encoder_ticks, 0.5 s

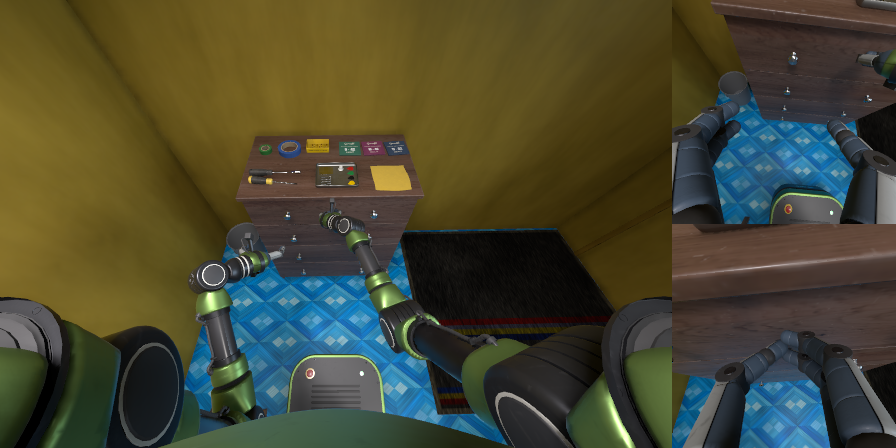R joints -20 18 72 42 -39 68, 720 23 99, 79 2 -62, 2 -100 0, 0, tips 0 -4 145, 12 5 146, -12 4 146. L joints 20 -18 133 52 -86 65, 477 240 207, 72 2 -69, 3 -100 0, 97, tips 0 58 146, 12 -56 147, -12 -56 147. Torso joints 657. Base. Head 0 54. Camera 106 1 873, 58 0 -81, 0 -100 0
1821,2252,2869,2520,1604,2822,0,0,-4,145,12,5,146,-12,4,146,2275,1845,3562,2637,1068,2783,97,0,58,146,12,-56,147,-12,-56,147,657,0,0,2048,2047,2666

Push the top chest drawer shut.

1817,2221,2919,2503,1593,2844,69,0,-46,148,12,44,149,-12,49,148,2275,1844,3562,2637,1068,2783,97,0,58,146,12,-56,147,-12,-57,147,657,0,0,2048,2047,2667
